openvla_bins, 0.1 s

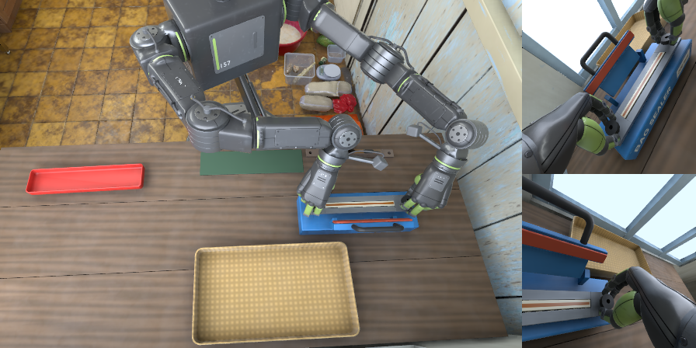R 144 78 816, -1 41 91, -46 81 -37, 21, tips 15 28 125, 24 63 125, 6 65 125, -10 43 56, -22 42 51. L 393 72 822, -2 41 91, 43 -82 38, 21, tips 16 -26 125, 24 -63 126, 6 -62 125, -10 -43 56, -22 -42 51. Base. Camera 869, 1 -40 -92

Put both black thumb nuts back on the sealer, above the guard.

129 128 129 129 128 127 55 127 123 129 128 131 129 128 131 129 128 128 128 128 128 128 128 128 129 128 128 128 54 129 133 129 129 124 129 128 125 129 128 128 128 128 128 128 128 128 128
